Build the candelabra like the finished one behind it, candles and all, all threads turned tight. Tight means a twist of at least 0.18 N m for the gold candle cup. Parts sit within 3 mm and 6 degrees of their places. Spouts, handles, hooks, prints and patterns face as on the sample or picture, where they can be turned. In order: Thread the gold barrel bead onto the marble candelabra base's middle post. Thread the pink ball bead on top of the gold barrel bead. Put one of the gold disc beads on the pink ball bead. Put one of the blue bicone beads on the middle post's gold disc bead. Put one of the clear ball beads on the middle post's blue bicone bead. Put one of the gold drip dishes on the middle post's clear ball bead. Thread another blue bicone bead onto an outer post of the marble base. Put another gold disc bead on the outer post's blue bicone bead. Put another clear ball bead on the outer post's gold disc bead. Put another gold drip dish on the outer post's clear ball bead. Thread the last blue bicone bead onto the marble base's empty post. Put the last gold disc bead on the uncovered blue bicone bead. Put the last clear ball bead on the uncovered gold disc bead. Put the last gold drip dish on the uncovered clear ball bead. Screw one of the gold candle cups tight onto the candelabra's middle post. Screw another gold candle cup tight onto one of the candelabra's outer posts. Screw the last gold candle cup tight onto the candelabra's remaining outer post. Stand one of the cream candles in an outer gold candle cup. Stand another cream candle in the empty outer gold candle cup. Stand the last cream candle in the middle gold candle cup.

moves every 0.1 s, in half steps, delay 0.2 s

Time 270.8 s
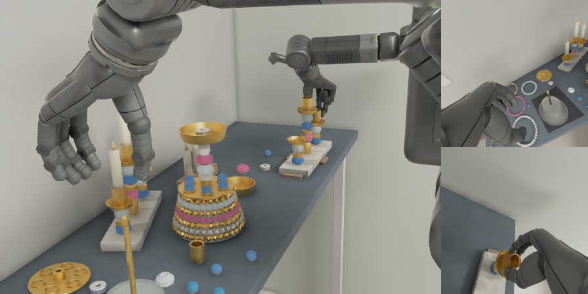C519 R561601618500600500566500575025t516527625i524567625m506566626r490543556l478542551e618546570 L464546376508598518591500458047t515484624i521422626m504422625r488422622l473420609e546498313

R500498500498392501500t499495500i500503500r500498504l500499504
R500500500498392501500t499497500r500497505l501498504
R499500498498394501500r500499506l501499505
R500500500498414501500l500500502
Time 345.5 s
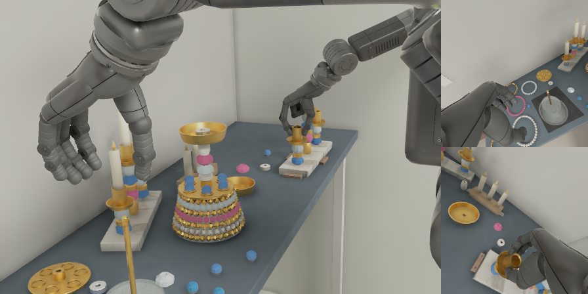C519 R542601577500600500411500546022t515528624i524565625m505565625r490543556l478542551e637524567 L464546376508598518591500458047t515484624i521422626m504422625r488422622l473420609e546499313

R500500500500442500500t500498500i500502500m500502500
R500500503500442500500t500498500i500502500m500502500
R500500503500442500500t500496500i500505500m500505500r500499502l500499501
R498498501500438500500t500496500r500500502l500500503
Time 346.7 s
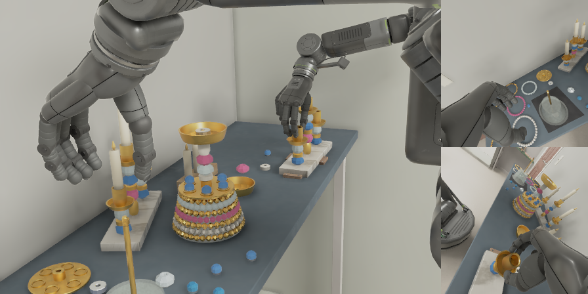C519 R542601578500600500447500415035t515522624i524572625m507572625r490541565l479539558e622534571 L464546376508598518591500458047t515484624i521422626m504422625r488422622l473420609e546499313

R498498501502388499500
R500500500502386499500
R500500500503404498500
R500500503503446498500
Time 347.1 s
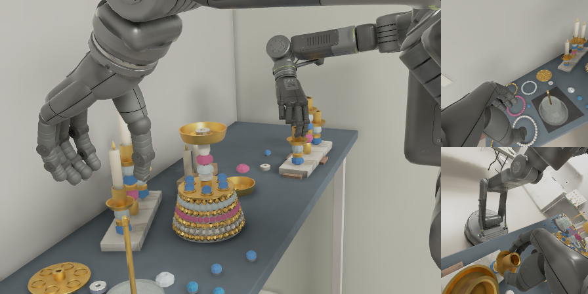C519 R541601578499600499524499403035t515522624i524572625m507572625r490541566l479539559e602540572 L464546376508598518591500458047t515484624i521422626m504422625r488422622l473420609e546499313

hold
hold
hold
hold
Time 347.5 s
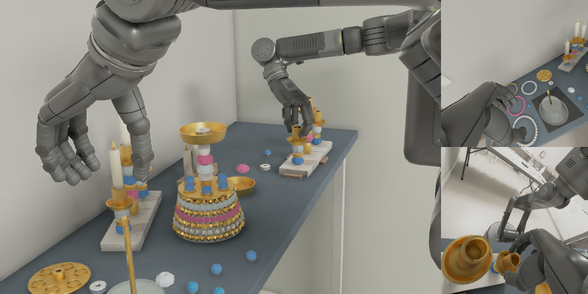C519 R541601578500600500555500417035t515522624i524572625m507572625r490541566l479539559e594541571 L464546376508598518591500458047t515484624i521422626m504422625r488422622l473420609e546499313

hold
R502500499
hold
hold
hold
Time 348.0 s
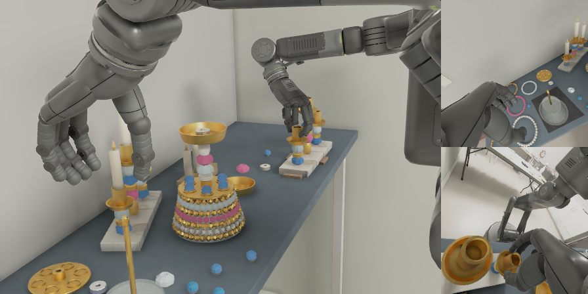C519 R541601578500600500555500417035t515522624i524572625m507572625r490541566l479539559e594541571 L464546376508598518591500458047t515484624i521422626m504422625r488422622l473420609e546499313

R500500500500502500500t500504500i500496500m500495500
R499500498500504500500t500505500i500495500
R500500497500504500500i500495500m500494500
R500498497500508500500t500504500i500495500m500495500
R502498499500528500500t500501500
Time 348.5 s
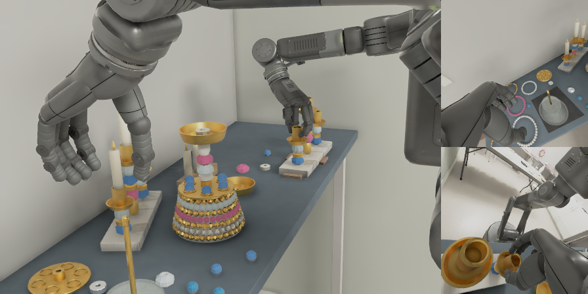C519 R542601578500600500554500416029t515525624i524568625m507568626r490541566l479539559e595541571 L464546376508598518591500458047t515484624i521422626m504422625r488422622l473420609e546499313

R500500500500552500500t501507498i499498499m500497498r500500499l500500499e531492504
R500500500500580500500t502516496i499495498m499494497r500500497l501500498
R500500500500598500500t502522493i498492497m499491496l501500497
R502498499498608501500t502520494r500500497
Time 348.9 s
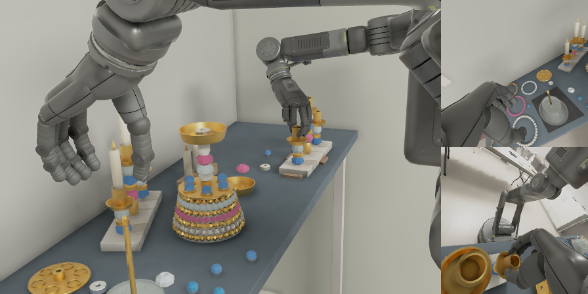C519 R542601577500600500537500407024t515526624i524565625m507565626r490541566l479539559e598541572 L464546376508598518591500458047t515484624i521422626m504422625r488422622l473420609e546499313

R502498499500612503500t502520494i499491498m500490497r500500497l501500497
R500498497501610502500r500500497
R500498497500610500500r500500497l500501498
R500498497498604501500m500490496r500500497l500500498
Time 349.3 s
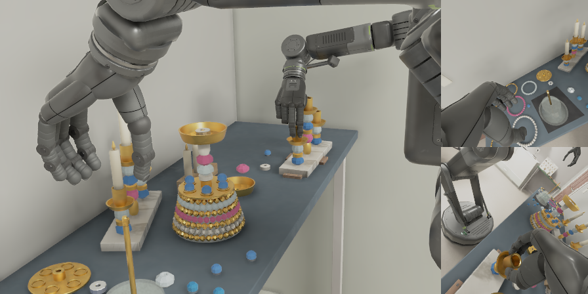C519 R542601577500600500464500407022t515528624i524564625m506565625r490540562l479539556e615537572 L464546376508598518591500458047t515484624i521422626m504422625r488422622l473420609e546499313

R500500497501596502500
R499500498501584502500i498491497r500501497l500501498
R499498498500570500500
R499500498500562500500
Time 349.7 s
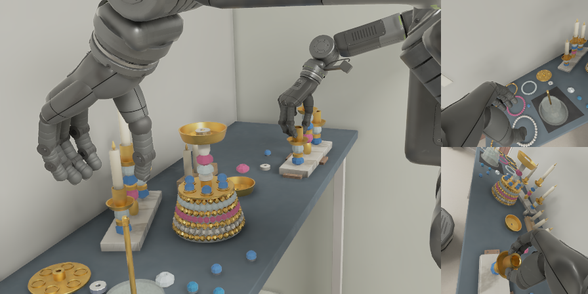C519 R542601577501600500410501457021t514528624i524564625m507565625r490540559l479539553e631528569 L464546376508598518591500458047t515484624i521422626m504422625r488422622l473420609e546499313

R499500498502560499500
R499500498502560499500t503520494r499501499l500501499
R498500497500558500500
R499498498500558500500
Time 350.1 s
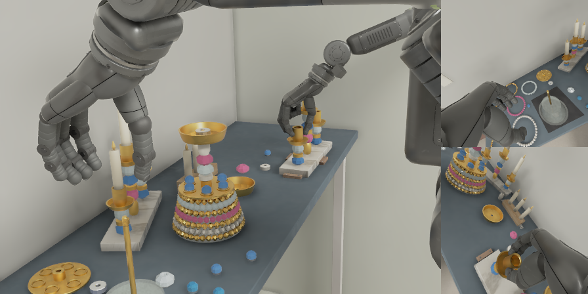C519 R542601577501600500400501503021t514528624i524564625m507565625r490541557l479540552e636524567 L464546376508598518591500458047t515484624i521422626m504422625r488422622l473420609e546499313

R499498498500554500500
R497498500503534500500
hold
hold
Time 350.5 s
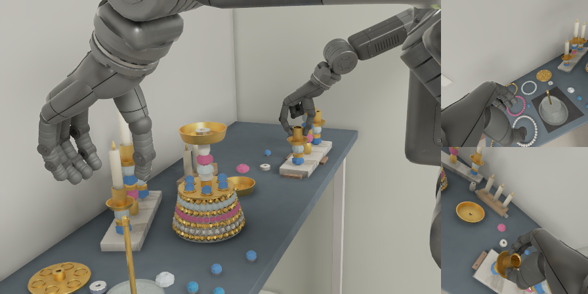C519 R542601577500600499409500542021t514528624i524564625m507565625r490542556l478541551e637523567 L464546376508598518591500458047t515484624i521422626m504422625r488422622l473420609e546499313

Rt503519494r500501499
R497498500500498500500t502509498i499496499m500495498r500501500
R499498498500492500500t500499500i500501500m500501500r500499500
R499500498499472498500r500499500
R499500498499452498500t500499500i500502500m500501500
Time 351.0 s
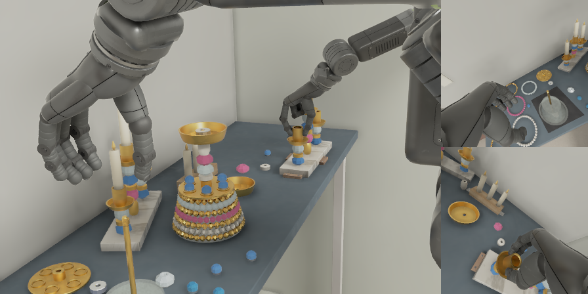C519 R542601577500600500412500547022t514528624i524564625m507565625r490543556l478541551e636524567 L464546376508598518591500458047t515484624i521422626m504422625r488422622l473420609e546499313

R498500501500442500500t500498500i500502500m500502500
R498500501500440500500t500497500i500503500m500503500
R498500501500440500500t501495500i500505500m500506500r500499504l501498502
R498498501500438500500t501497500m500504500l500498505
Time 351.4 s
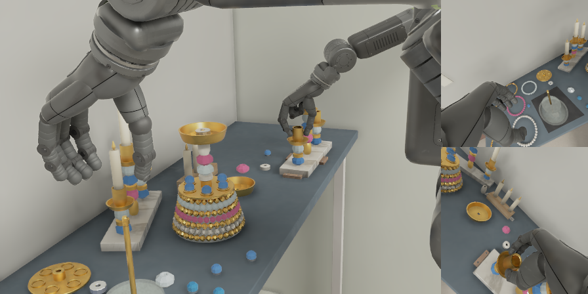C519 R542601577500600500402500520026t514526624i524567625m506567626r490542556l478541551e637523567 L464546376508598518591500458047t515484624i521422626m504422625r488422622l473420609e546499313

R498498501500432500500r500499507l500499504
R497498502500426500500l500500503
R497500502500418500500r500500504l500501503e458532515
R498500501500404500500r500500502
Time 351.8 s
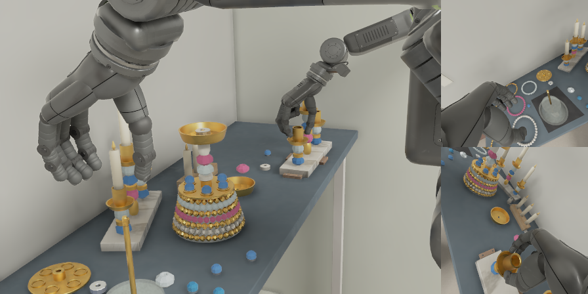C519 R542601577501600500403501476035t515522624i524571625m507572626r490540561l478539555e634526568 L464546376508598518591500458047t515484624i521422626m504422625r488422622l473420609e546499313

R496498501500394500500r500500502l501500502
R497500500499390498500
R498500501499390498500e405534508
R500500503502390499500l500499501
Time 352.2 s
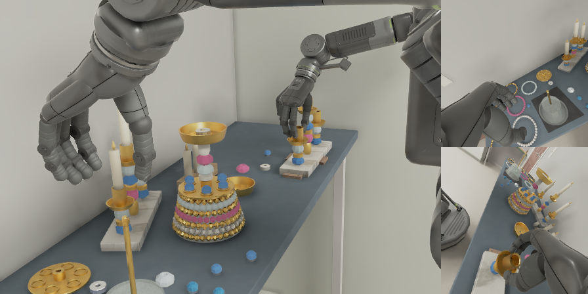C519 R542601577500600500439500421035t515522624i524572625m507572626r490540565l478540558e622534571 L464546376508598518591500458047t515484624i521422626m504422625r488422622l473420609e546499313

R498500501502390499500
R500502500502390499500
R498500501502410499500
R500500503502452496500
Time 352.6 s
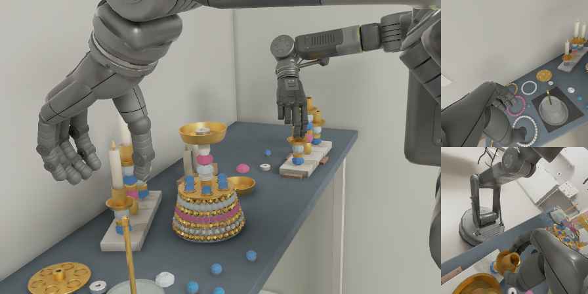C519 R541601577499600500513500401035t515522624i524572625m507572626r490540566l478539559e603540572 L464546376508598518591500458047t515484624i521422626m504422625r488422622l473420609e546499313

hold
R503500500502498499500
hold
R501500502
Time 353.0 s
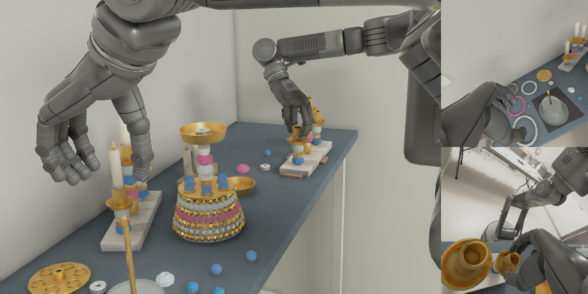C519 R541601577500600500551499414035t515522624i524572625m507572626r490540566l478539559e595542571 L463546376508598518591500458047t515484624i521422626m504422625r488422622l473420609e546499313

R500500500500502500500t500505500i500496500m500494499
R500500500500504500500
R502500499500506500500i500496500m500495500
R503500498500506500500t500503500i500496500m500496500
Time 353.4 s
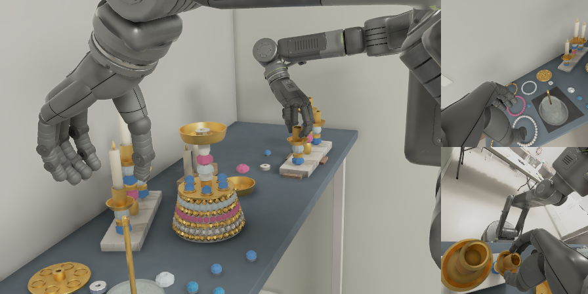C519 R542601577500600500551500414033t515523624i524571625m507571625r490540566l478539559e595542571 L464546376508598518591500458047t515484624i521422626m504422625r488422622l473420609e546499313

R503500498500516500500t500503500i500496500m500501500
R502500499500536500500t500502500i500499500m500499500e525492503
R500500500500562500500t501511497i499497499m500495498r500500498l501501499
R500500500500588500500t503519495i499494498m499491497r500500497l501501497
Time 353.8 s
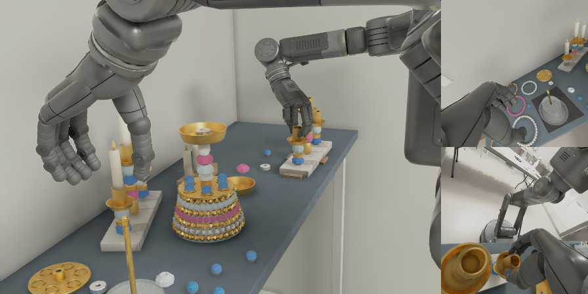C519 R542601577500600500546500411025t515526624i524565625m507566625r490540566l478539559e596542572 L464546376508598518591500458047t515484624i521422626m504422625r488422622l473420609e546499313

R502500499500604500500t503521493i499492497m499491496
R502498499501610502500t503521494i499491498m499490497r500500497l501500498
R502498499501612502500r500500497l500500498
R500498497500612503500i498491498l500500498
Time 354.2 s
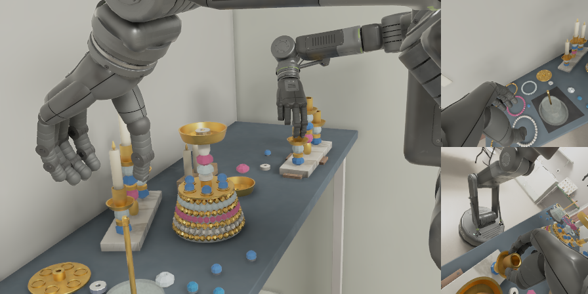C519 R542601577501600500490500400022t514528624i524565625m506565625r490540563l479540557e608539572 L464546376508598518591500458047t515484624i521422626m504422625r488422622l473420609e546499313

R500498497498608501500r500500497l500500498
R500500497498598501500
R500500497500588500500i499490497r500501497l500501498
R500500497501576502500
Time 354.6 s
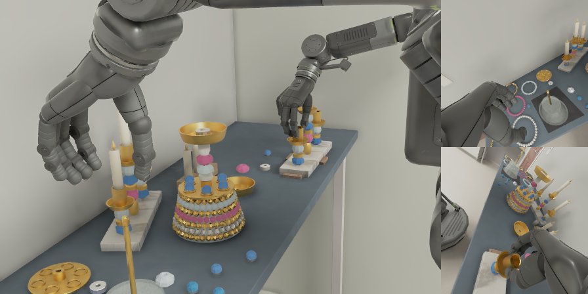C519 R542601577501600500423501437021t514528624i523565625m505565625r490540560l479540554e627531570 L464546376508598518591500458047t515484624i521422626m504422625r488422622l473420609e546499313

R499500498501566502500
R499500498500560500500r500501499l500501498
R499500498500558500500
R499500498502558499500
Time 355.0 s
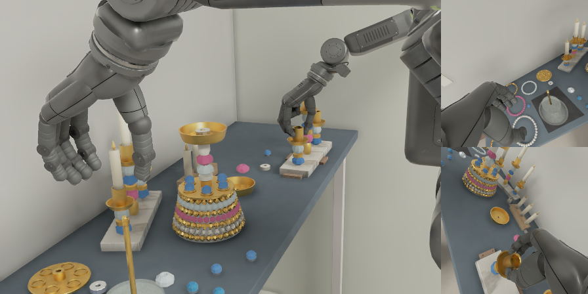C519 R542601577500600500401500488021t514529624i524565625m505565625r490541558l478541552e636524568 L464546376508598518591500458047t515484624i521422626m504422625r488422622l473420609e546499313

R499500498502558499500r499501499
R499500498500558500500
R499500498500552500500
R497498500500532500500
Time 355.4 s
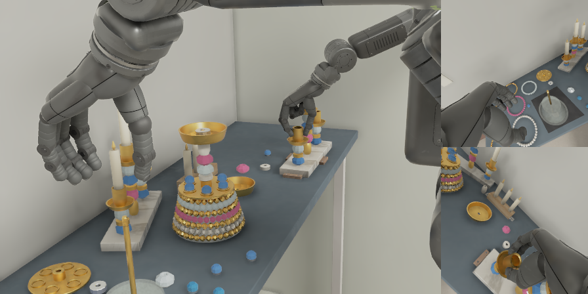C519 R542601577500600500404500529021t514529624i524565625m505565625r490542557l478542551e637523567 L464546376508598518591500458047t515484624i521422626m504422625r488422622l473420609e546499313

hold
R497500500502502499500t503519494r500501499
Rt502513496i498493498m501493497
hold
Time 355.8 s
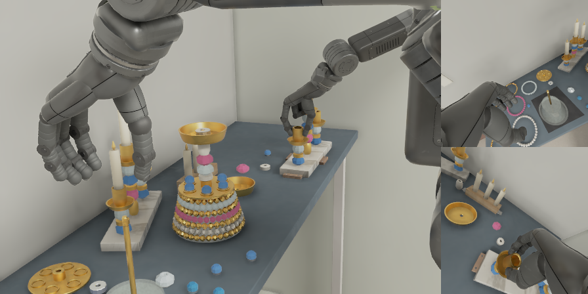C519 R542601577500600499414500552021t515529624i524565625m505565625r490542556l478542551e636524567 L464546376508598518591500458047t515484624i521422626m504422625r488422622l473420609e546499313

R499498498500498500500t501509498i499495499m500495498
R499498498500496500500t500503500i500499500m499499500
R499500498500488500500t500499500i501500500m499500500
R499500498499468498500i500501500m500501500
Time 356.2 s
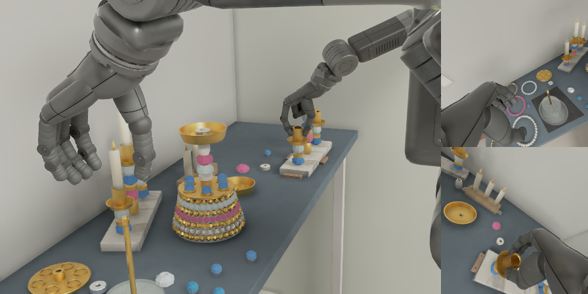C519 R542601577500600500414500551022t515528624i523565625m506565625r490543556l478542550e636524567 L464546376508598518591500458047t515484624i521422626m504422625r488422622l473420609e546499313

R500500500499450498500t500499500i500502500m500502500
R498500501500442500500t500498500i500503500m500502500
R498500501500442500500t500495500i500505500m500506500r500498502l500499501
R498500501500442500500m501506500r500497504l500499503
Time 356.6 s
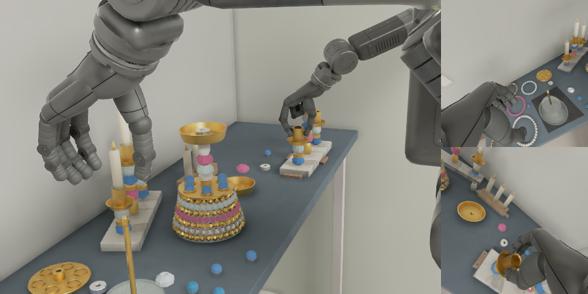C519 R542601576501600500406501533026t514526624i524567626m505567626r490543556l478542550e637523567 L464546376508598518591500458047t515484624i521422626m504422625r488422622l473420609e546499313

R497500502500440500500t501497500m501504500r500500505l501498506
R497498502500434500500m501500500r500499504l501499504
R497498502500430500500r500501504
R498498501498424501500r500501503l500500502
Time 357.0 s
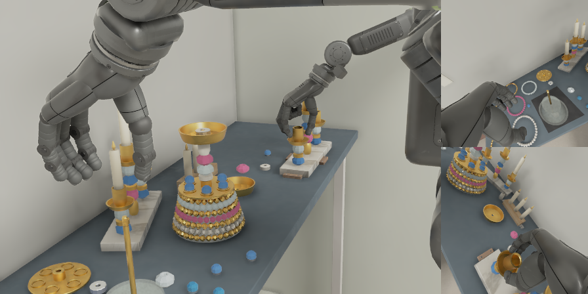C519 R542601577501600500400501492036t514522624i524572626m506573626r490541559l478540554e636524567 L464546376508598518591500458047t515484624i521422626m504422625r488422622l473420609e546499313

R497500500500408500500r500501503
R497500500500394500500r500500502l500500502e422552517
R496500501500388500500l500500502
R497498502500386500500r500499501
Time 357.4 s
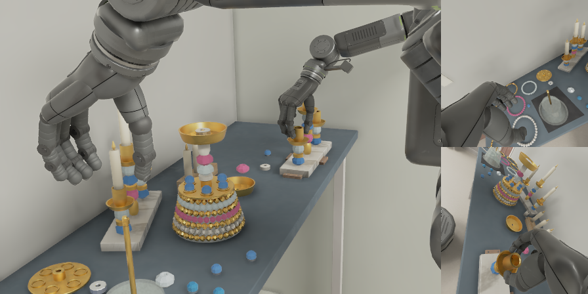C519 R542601577500600500420500440036t515521624i524572626m506572626r490542564l478540557e628531570 L464546376508598518591500458047t515484624i521422626m504422625r488422622l473420609e546499313

R498500501502388499500l501500501e398536506
R498500501502388499500r500499501
R498500501502388499500
R500500503502402496500
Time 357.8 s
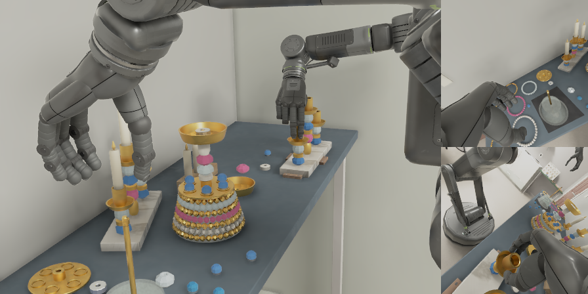C519 R542601577499600500487499401036t515521624i524572626m506572626r490541565l478540559e609541572 L464546376508598518591500458047t515484624i521422626m504422625r488422622l473420609e546499313

R501500502502442496500e462498497
R501500502502478499500
hold
hold
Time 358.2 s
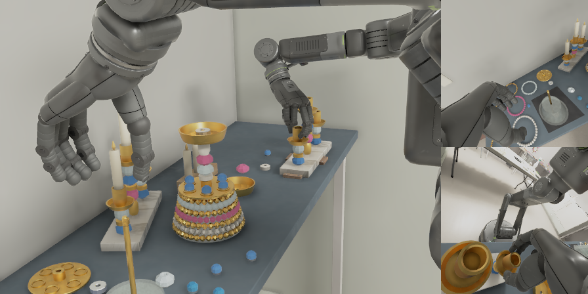C519 R541601577500600499550499413036t515521624i524572626m506572626r490540566l479540559e595543571 L463546376508598518591500458047t515484624i521422626m504422625r488422622l473420609e546499313

hold
R499500498502504499500t500501500i500498500m500498500
Rt500505500i500494500m500494500
R500498497500506500500i500494500
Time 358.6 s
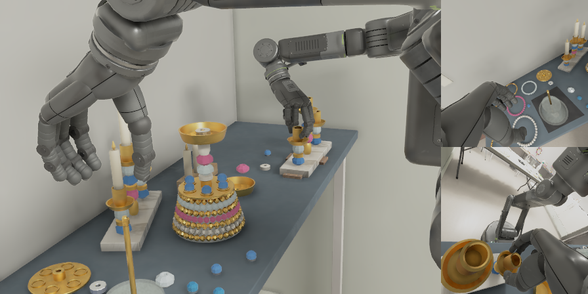C519 R542601577500600500552500414036t515521624i524572626m506572626r490540566l479540559e595543571 L464546376508598518591500458047t515484624i521422626m504422625r488422622l473420609e546499313

R502498499500510500500t500504500i500494500m500494500
R502500499500528500500t500504500
R503500500500552500500t500503499i499497499m500498499
R501500502500578500500t501512497i499494498m500495498r500500498l500500498
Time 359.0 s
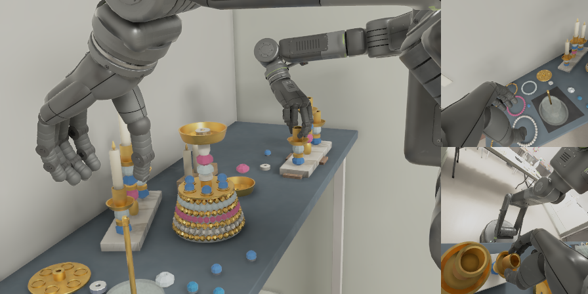C519 R542601577500600500547500412026t515525624i524566626m506566626r490540566l479540559e596543571 L464546376508598518591500458047t515484624i521422626m504422625r488422622l473420609e546499313

R500500500500600500500t503520494i498491497m499492496r500500497
R500500500501610502500t503521494i499490497m499491496r500500497l501500497
R502498499501610502500t503521494i499489497m499490497r500500497
R502498499500610503500m500491497r500500497l501501498
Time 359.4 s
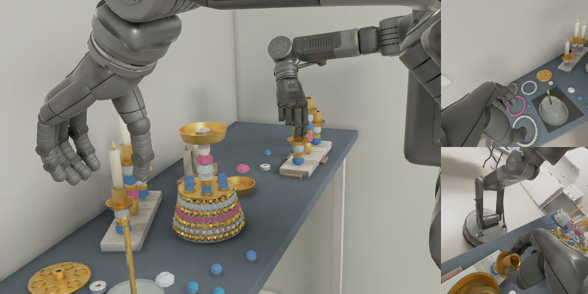C519 R542601577501600500498500400022t514527624i524564625m506564625r490540564l479540558e607542572 L464546376508598518591500458047t515484624i521422626m504422625r488422622l473420609e546499313

R502498499498610501500r500500497l500500498
R502498499500600500500i498490497r500500497l500500498
R500500497500592500500
R500500497501582502500t504520494r500501497l500501498
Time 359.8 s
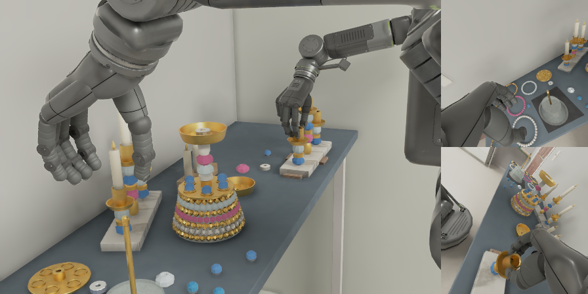C519 R542601577501600500428501431021t514527624i525564625m506564625r490540561l479540555e626533570 L464546376508598518591500458047t515484624i521422626m504422625r488422622l473420609e546499313

R500500497501570502500
R500500497500562500500
R500500497500558500500r500501499l500501499
R500500497500558500500
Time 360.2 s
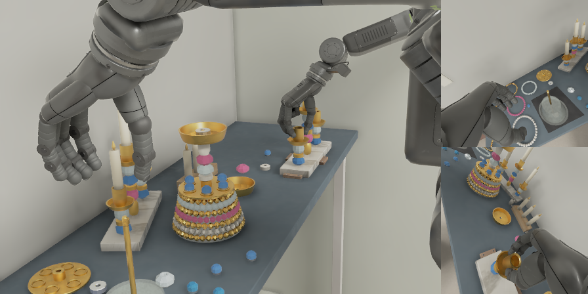C519 R542601577500600500401500484021t514528624i524564625m506564625r490541558l479541552e635525568 L464546376508598518591500458047t515484624i521422626m504422625r488422622l473420609e546499313

R500500497500558500500
R500500497500560500500t505519494r499501499l500500499
R498500497502558499500
R498498497502540499500
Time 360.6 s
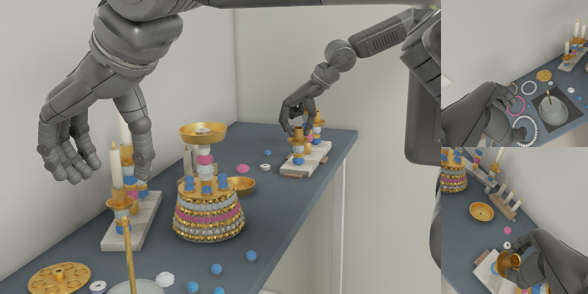C519 R542601577500600500403500525021t514528624i524564625m506564625r490542557l478542552e637522567 L464546376508598518591500458047t515484624i521422626m504422625r488422622l473420609e546499313

hold
hold
R496500498500500500500
hold
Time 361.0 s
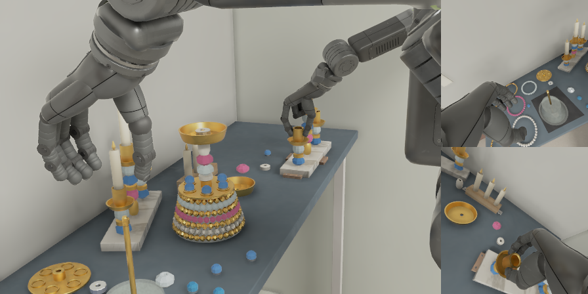C519 R542601577500600500414500552021t515528624i524564626m506564625r490542556l478542551e636524567 L464546376508598518591500458047t515484624i521422626m504422625r488422622l473420609e546499313

hold
R499498498500496500500t502517495i498490497m500492497r500501500
R499498498500492500500t501507499i499496499m500497499
R499500498500472500500t500499500i500501500m500501500r500499500
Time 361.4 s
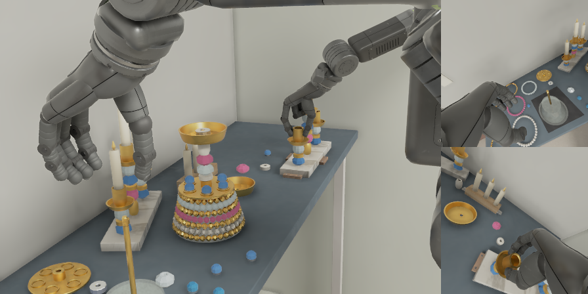C519 R542601577500600500414500552021t515528624i524564626m506564625r490542556l478542551e636524567 L464546376508598518591500458047t515484624i521422626m504422625r488422622l473420609e546499313

R498500497499452498500t500499500r500499500
R499500498499442498500t500499500i500502500m500501500
R499500498500440500500t501498500i500502500m500502500
R498500501501442502500t501496500i500505500m500505500l500500501
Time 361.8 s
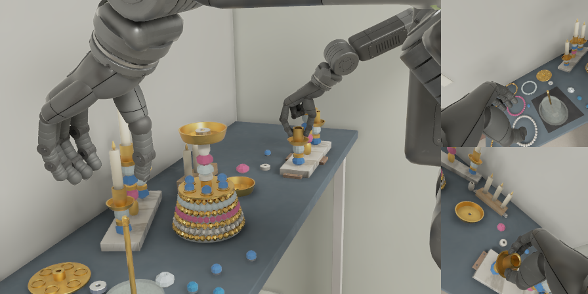C519 R542601576500600500406500535025t515526624i524566626m506566626r490542556l478542551e637523567 L464546376508598518591500458047t515484624i521422626m504422625r488422622l473420609e546499313

R498500501500440500500t500495500i500505500m500507500r500498503
R498500501500436500500t500497500r500499506l501498505
R497498500500430500500m500502500r500499505l501497505
R496498501500424500500l501499505
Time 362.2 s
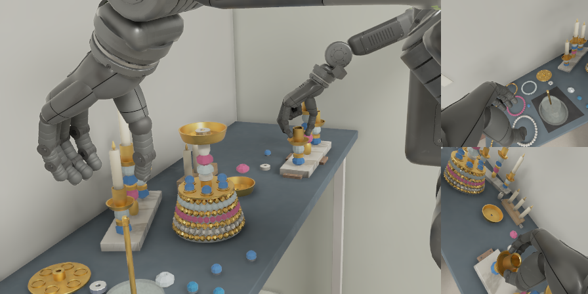C519 R542602577500600500400500494033t515522624i524571626m506571626r490541557l478542551e636524567 L464546376508598518591500458047t515484624i521422626m504422625r488422622l473420609e546499313

R496498501500412500500r500500502l500500504e447542516
R497500500500398500500r500500502
R496498501500390500500r500500502
R497502500499388498500r500500502l501500501
